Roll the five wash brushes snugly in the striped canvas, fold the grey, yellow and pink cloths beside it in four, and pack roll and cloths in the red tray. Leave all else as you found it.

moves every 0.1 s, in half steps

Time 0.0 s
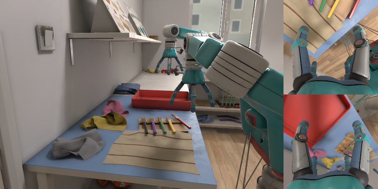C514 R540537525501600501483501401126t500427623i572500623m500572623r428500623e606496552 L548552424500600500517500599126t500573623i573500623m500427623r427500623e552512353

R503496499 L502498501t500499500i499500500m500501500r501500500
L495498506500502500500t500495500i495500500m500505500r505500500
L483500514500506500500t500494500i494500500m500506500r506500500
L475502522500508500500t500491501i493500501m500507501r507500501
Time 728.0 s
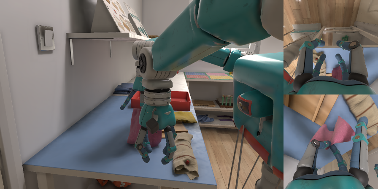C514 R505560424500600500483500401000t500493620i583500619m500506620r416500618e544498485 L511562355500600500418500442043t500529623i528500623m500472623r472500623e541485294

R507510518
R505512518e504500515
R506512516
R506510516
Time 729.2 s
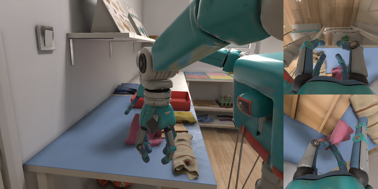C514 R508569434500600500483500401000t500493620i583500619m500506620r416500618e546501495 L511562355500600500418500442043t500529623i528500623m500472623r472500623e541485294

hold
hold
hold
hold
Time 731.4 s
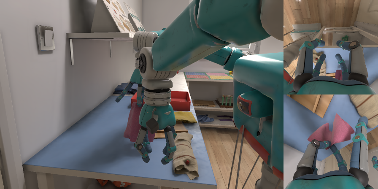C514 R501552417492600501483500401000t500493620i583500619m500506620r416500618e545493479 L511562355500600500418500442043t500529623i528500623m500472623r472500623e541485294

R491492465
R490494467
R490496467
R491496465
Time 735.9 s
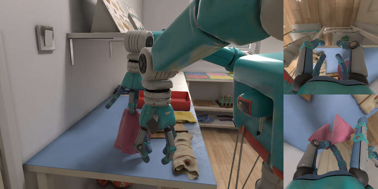C514 R496553399491600502483500401000t500493620i583500619m500506620r416500618e543497458 L511562355500600500418500442043t500529623i528500623m500472623r472500623e541485294

hold
hold
hold
hold
R503496499498510499500
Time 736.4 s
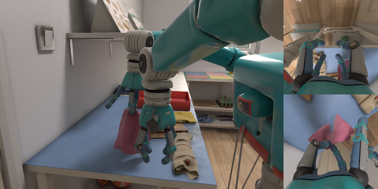C514 R496553399491600502482500402000t500493620i583500619m500506620r416500618e543497458 L511562355500600500418500442043t500529623i528500623m500472623r472500623e541485294

R503496499498520499500
R503498499498524499500
R503498499498524499500
R503496499498524499500
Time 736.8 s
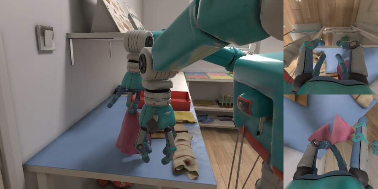C514 R496553399492600502465499406000t500493620i583500619m500506620r416500618e543497457 L511562355500600500418500442043t500529623i528500623m500472623r472500623e541485294

R503496499497524501500
R503498499497524501500
R502498501497524501500
R500496500498524499500
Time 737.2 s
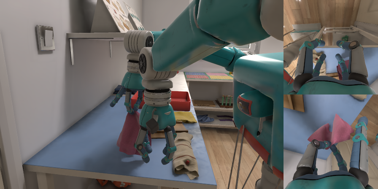C514 R496553399492600501449497414000t500493620i583500619m500506620r416500618e543497457 L511562355500600500418500442043t500529623i528500623m500472623r472500623e541485294

R501496498498524499500
R503496499497524501500e503492499
R503498499497524501500
R503496499497524501500
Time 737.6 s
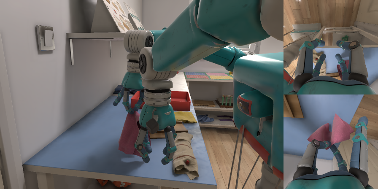C514 R496553399492600501434495425000t500493620i583500619m500506620r416500618e544496457 L511562355500600500418500442043t500529623i528500623m500472623r472500623e541485294

R503498499498524499500
R503496499498524499500
R503496499497524501500
R503496499497524501500
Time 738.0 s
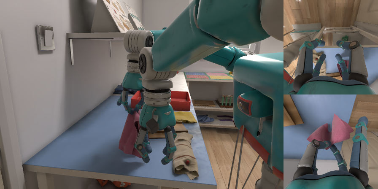C514 R496553398492600501422494438000t500493620i583500619m500506620r416500618e544495457 L511562355500600500418500442043t500529623i528500623m500472623r472500623e541485294

R502496501497524501500
R501498498499522502500
R501498498500524500500
R503496499498524499500e502494495
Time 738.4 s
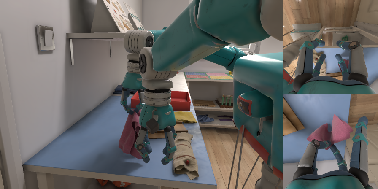C514 R496553398492600502412494453000t500493620i583500619m500506620r416500618e544495456 L511562355500600500418500442043t500529623i528500623m500472623r472500623e541485294

R503496499497524501500
R503496499497524501500
R503498499498524499500
R502498501498524499500
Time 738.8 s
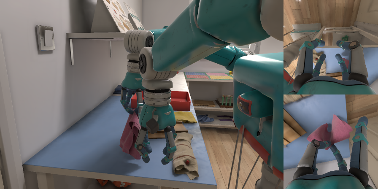C514 R496553398492600501405493469000t500493620i583500619m500506620r416500618e544494456 L511562355500600500418500442043t500529623i528500623m500472623r472500623e541485294

R502498501497524501500
R503496499497524501500
R503496499497524501500
R503496499498524499500
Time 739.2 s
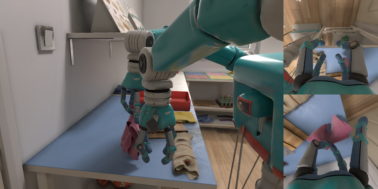C514 R496553398492600501401492487000t500493620i583500619m500506620r416500618e544494456 L511562355500600500418500442043t500529623i528500623m500472623r472500623e541485294

R503496499498524499500
R503498499497524501500e502490495
R503498499497524501500
R503496499497524501500
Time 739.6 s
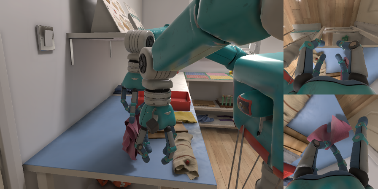C514 R497553398492600501400492505000t500493620i583500619m500506620r416500618e545492455 L511562355500600500418500442043t500529623i528500623m500472623r472500623e541485294

R500498500498524499500
R501496498498524499500
R503496499497524501500
R503496499499524502500
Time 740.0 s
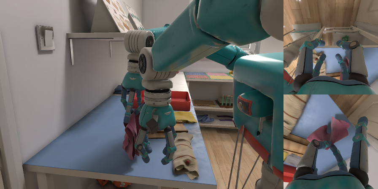C514 R497553398492600501403492523000t500493620i583500619m500506620r416500618e545492455 L511562355500600500418500442043t500529623i528500623m500472623r472500623e541485294

R503498499500524500500
R503498499498524499500
R503496499497524501500
R503496499497524501500
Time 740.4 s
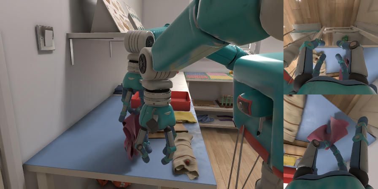C514 R497553398492600501409492540000t500492620i583500619m500506620r416500618e545492455 L511562355500600500418500442043t500529623i528500623m500472623r472500623e541485294

R503496499497524501500
R503498499497524501500
R502498501498524499500
R501496498498524499500
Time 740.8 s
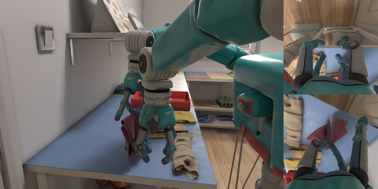C514 R497553398492600501417493556000t500492620i583500619m500506620r416500618e545491454 L511562355500600500418500442043t500529623i528500623m500472623r472500623e541485294

R501496498497524501500e504492495
R503496499497524501500
R504498500498524499500
R503498499498524499500
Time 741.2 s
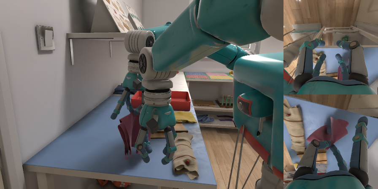C514 R497553397492600501428494570000t500492620i583500619m500506620r416500618e546490454 L511562355500600500418500442043t500529623i528500623m500472623r472500623e541485294

R501498498497524501500
R503496499499524502500
R503496499500524500500
R503496499498524499500
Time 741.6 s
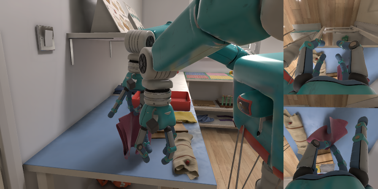C514 R497553397492600502442494581000t500492620i583500619m500506620r416500618e546490453 L511562355500600500418500442043t500529623i528500623m500472623r472500623e541485294

R503498499497522501500
R502498501497524501500
R503496499497524501500
R501496498497524501500e503492493
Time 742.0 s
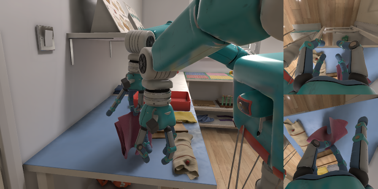C514 R497553397492600501457495590000t500492620i583500619m500506620r416500618e547489453 L511562355500600500418500442043t500529623i528500623m500472623r472500623e541485294

R503498499498524499500
R503498499498524499500
R503496499497522501500
R503496499499514502500
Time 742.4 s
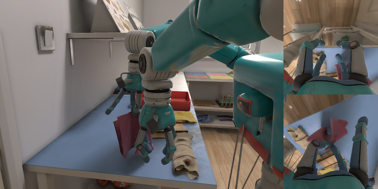C514 R497553397492600501473497596000t500492620i583500619m500506620r416500618e547488452 L511562355500600500418500442043t500529623i528500623m500472623r472500623e541485294

hold
hold
hold
R504504506499502497500
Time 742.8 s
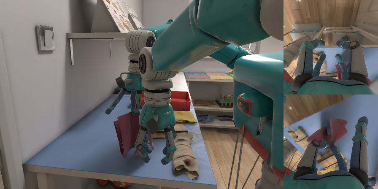C514 R497553397491600501474496596000t500492620i583500619m500506620r416500618e547488452 L511562355500600500418500442043t500529623i528500623m500472623r472500623e541485294

R506510511499506497500
R507512514499508497500
R510512513499506497500
R511512514499506497500
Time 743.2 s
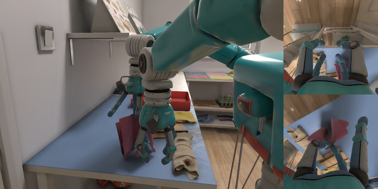C514 R499556400494600501479498598000t500492620i583500619m500506620r416500618e547488455 L511562355500600500418500442043t500529623i528500623m500472623r472500623e541485294

R511512516499508497500
R510510517499508497500
R510510517501508498500
R511508516500506500500
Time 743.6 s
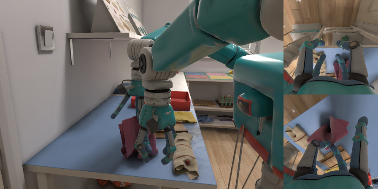C514 R500559403495600501484498599000t500492620i583500619m500506620r416500618e546488459 L511562355500600500418500442043t500529623i528500623m500472623r472500623e541485294

R511506516498506499500
R510506517499508497500
R510508517499508497500
R510506517499506497500
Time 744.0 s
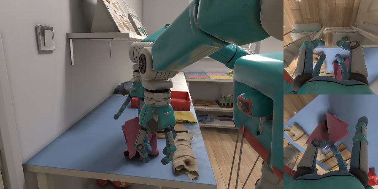C514 R502561407497600500489500599000t500492620i583500619m500506620r416500618e546487463 L511562355500600500418500442043t500529623i528500623m500472623r472500623e541485294

R509504519499506497500e503492512
R509506519501508498500e504492511
R508504517501506498500
R507502510
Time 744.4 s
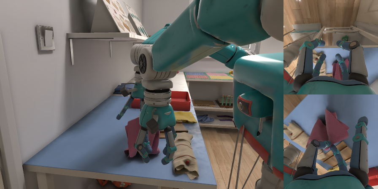C514 R504563411499600500494500600000t500492620i583500619m500506620r416500618e547486466 L511562355500600500418500442043t500529623i528500623m500472623r472500623e541485294

R505498504500502500500
hold
hold
hold
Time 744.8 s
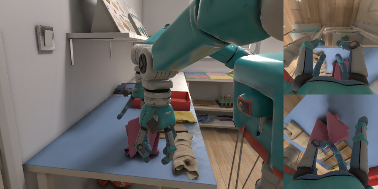C514 R504563411498600500494500600000t500492620i583500619m500506620r416500618e547486466 L511562355500600500418500442043t500529623i528500623m500472623r472500623e541485294

hold
hold
R502498501
R503500508498502499500
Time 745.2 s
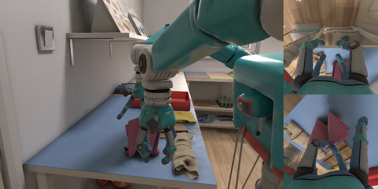C514 R504563411499600500495500600000t500492620i583500619m500506620r416500618e547486466 L511562355500600500418500442043t500529623i528500623m500472623r472500623e541485294

R506504516498506499500
R507504518499508497500
R508504517501506498500
R506502511
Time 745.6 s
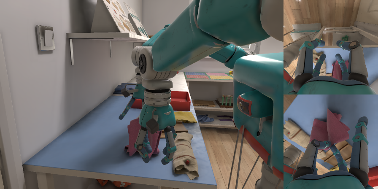C514 R505564415500600500499500600000t500492620i583500619m500506620r416500618e547486470 L511562355500600500418500442043t500529623i528500623m500472623r472500623e541485294

R502498505500502500500
R502496501
hold
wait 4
R503502508
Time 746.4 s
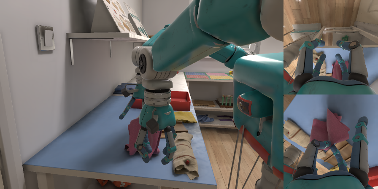C514 R505564415500600500500500600000t500492620i583500619m500506620r416500618e547486470 L511562355500600500418500442043t500529623i528500623m500472623r472500623e541485294

R506506516500502500500
R508508521
R508508521500502500500
R508510521500502500500
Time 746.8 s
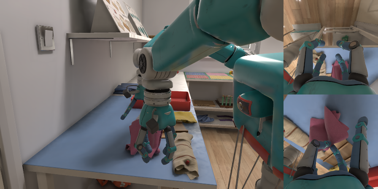C514 R506566419500600500501500600000t500492620i583500619m500506620r416500618e547486474 L511562355500600500418500442043t500529623i528500623m500472623r472500623e541485294

R508508521
R508508521500502500500
R508508521500504500500
R508508521
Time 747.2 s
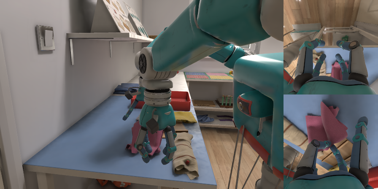C514 R507569424500600500503500600000t500492620i583500619m500506620r416500618e548486478 L511562355500600500418500442043t500529623i528500623m500472623r472500623e541485294

R508508521500502500500
R508506521e504494511
R508506521500502500500
R507506518
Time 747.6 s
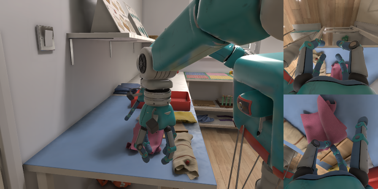C514 R509571428500600500504500600000t500492620i583500619m500506620r416500618e549485481 L511562355500600500418500442043t500529623i528500623m500472623r472500623e541485294

R508508521500502500500
R506506520
R508506521500502500500
R508506521500504500500
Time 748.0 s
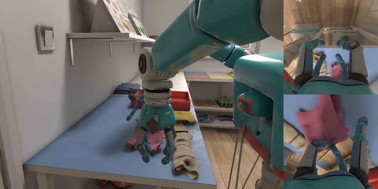C514 R510573433500600500505500600000t500492620i583500619m500506620r416500618e549485484 L511562355500600500418500442043t500529623i528500623m500472623r472500623e541485294

R507504523
R507504523502502501500
R505504522
R506504520500502500500
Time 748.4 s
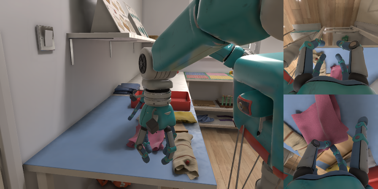C514 R511574438500600500507500600000t500492620i583500619m500506620r416500618e550485488 L511562355500600500418500442043t500529623i528500623m500472623r472500623e541485294

R508504521
R507504523500502500500
R507504523500502500500
R507504523500504500500
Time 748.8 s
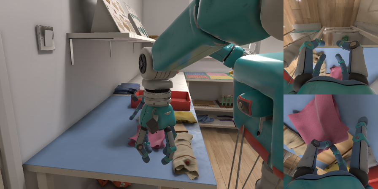C514 R512576442500600500509500600000t500492620i583500619m500506620r416500618e552485492 L511562355500600500418500442043t500529623i528500623m500472623r472500623e541485294

R506502520
R505500513
hold
hold
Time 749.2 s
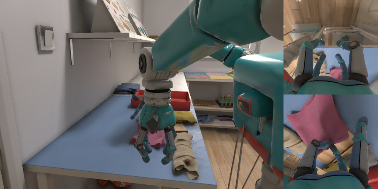C514 R513577446500600500510500600000t500492620i583500619m500506620r416500618e553485494 L511562355500600500418500442043t500529623i528500623m500472623r472500623e541485294

R501498498
hold
R504500506
R504502515
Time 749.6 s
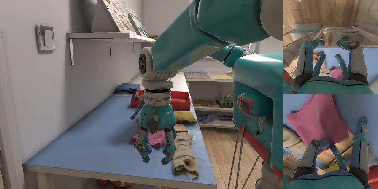C514 R513577446500600500510500600000t500492620i583500619m500506620r416500618e553485494 L511562355500600500418500442043t500529623i528500623m500472623r472500623e541485294

R505504518
R505504518e506496507
R506504516
R506502516
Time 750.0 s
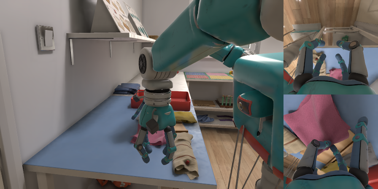C514 R514579450500600500510500600000t500492620i583500619m500506620r416500618e554485496 L511562355500600500418500442043t500529623i528500623m500472623r472500623e541485294

R505504518
R505506518
R506506516
R506506516
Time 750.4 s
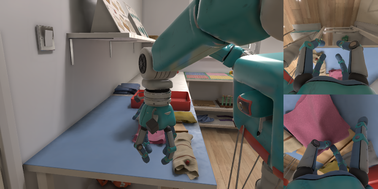C514 R515580454500600500510500600000t500492620i583500619m500506620r416500618e555485499 L511562355500600500418500442043t500529623i528500623m500472623r472500623e541485294

R504508515
R504508515
R505508513
R505510513
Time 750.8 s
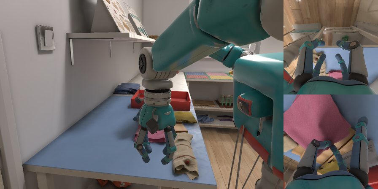C514 R516583457500600500510500600000t500492620i583500619m500506620r416500618e555487501 L511562355500600500418500442043t500529623i528500623m500472623r472500623e541485294

R503510512
R503510512
R504512511
R505512509
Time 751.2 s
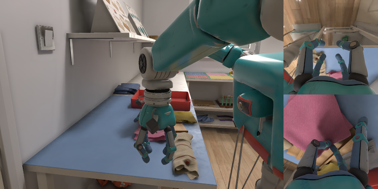C514 R516586459500600500510500600000t500492620i583500619m500506620r416500618e555488503 L511562355500600500418500442043t500529623i528500623m500472623r472500623e541485294

R504506506
R501500503
hold
hold
R503498499t500516489i503500498
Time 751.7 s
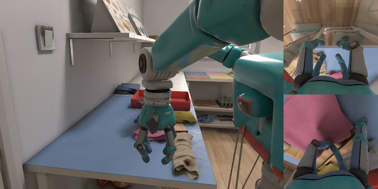C514 R516587460500600500510500600000t500492620i583500619m500506620r416500618e555489503 L511562355500600500418500442043t500529623i528500623m500472623r472500623e541485294

R503500499501502503500t500510493i504500497m500484489r496500497
Rt500500499i509500493m500499498r493500495
R500498500t500492503i508500494m500510503r488500491
Rt500491503i513500489m500512504r489500491
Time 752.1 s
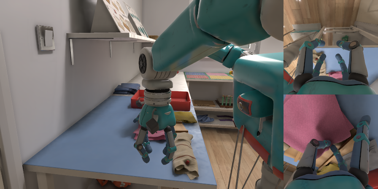C514 R516587460499600500511500599007t500489621i587500616m500509620r410500614e555488503 L511562355500600500418500442043t500529623i528500623m500472623r472500623e541485294

Rt500491503m500512504r493500494
Rt500496501m500506502
Rt500496500m500505500r497500497
Ri503500497m500503500
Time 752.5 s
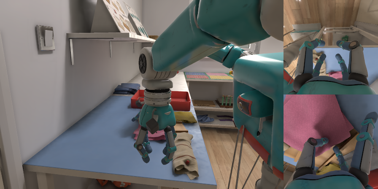C514 R516587460499600500511500599023t500482623i593500611m500518623r407500612e555489503 L511562355500600500418500442043t500529623i528500623m500472623r472500623e541485294

Ri503500497
hold
Rt500498500m500502500
Rm500502500
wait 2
R503496499
R503490499
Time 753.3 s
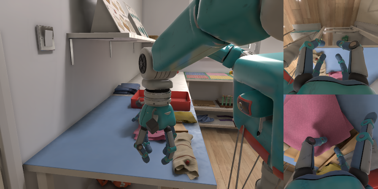C514 R516587460499600500511500599030t500479623i592500612m500521623r408500612e555489503 L511562355500600500418500442043t500529623i528500623m500472623r472500623e541485294

R502482501
R502478501
R502478501
R502478501
